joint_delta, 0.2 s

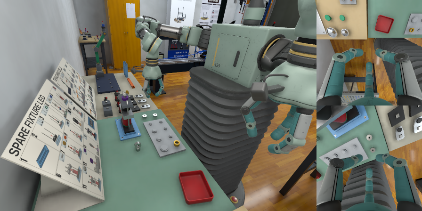R joints 100 42 -105 129 -118 94 24, 380 -167 157, 0 0 -100, -83 -56 0, 37, tips 0 -27 146, 23 13 147, -23 13 146. L joints 137 75 -115 127 -111 123 -52, 328 366 302, -1 0 -100, 49 -87 0, 36, tips 0 26 146, 22 -13 147, -22 -13 147. Torso joints 360. Base. Camera 630 490 505, -35 -79 -51, -92 38 4

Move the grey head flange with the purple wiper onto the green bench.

R552460510393573520326501t500501500i500500500m500500500 L500500500500500500500501t500500500i500500500m500500500 B500500500
